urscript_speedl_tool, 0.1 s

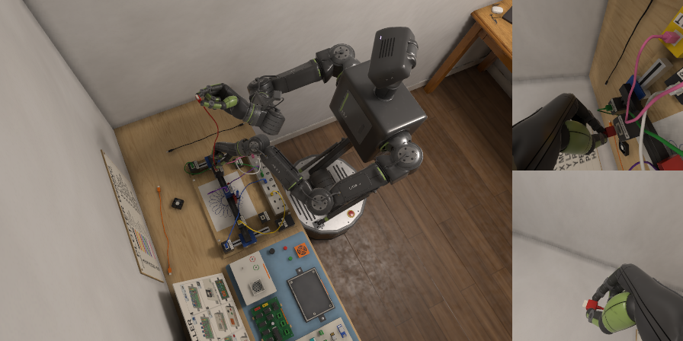R -122 834 559, -81 -42 -41, -46 0 89, 5, tips 16 32 124, 16 59 126, 7 45 65, -10 42 58, -22 41 53. L -117 1283 555, -51 69 -51, 68 -5 -74, 0, tips 15 -40 125, 16 -54 126, 6 -45 64, -10 -43 57, -22 -41 52. Base. Camera 1424, 3 92 38, 100 -3 0

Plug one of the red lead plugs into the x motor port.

speedl(in_tool([0.000, 0.000, 0.000, 0.00, 0.00, 0.00]), a=5) # right
rq_move(255) # right
set_thumb([0.000, 0.000, 0.000]) # right
set_index([0.000, 0.000, 0.000]) # right
set_middle([0.000, 0.000, 0.000]) # right
set_ring([0.000, 0.000, 0.000]) # right
set_little([0.000, 0.000, 0.000]) # right
speedl(in_tool([0.013, 0.001, -0.004, 0.02, -0.28, -0.16]), a=5) # left
rq_move(255) # left
set_thumb([0.000, 0.000, 0.000]) # left
set_index([0.000, 0.000, 0.000]) # left
set_middle([0.000, 0.000, 0.000]) # left
set_ring([0.000, 0.000, 0.000]) # left
set_little([0.000, 0.000, 0.000]) # left
set_base([0.000, 0.000, 0.00])
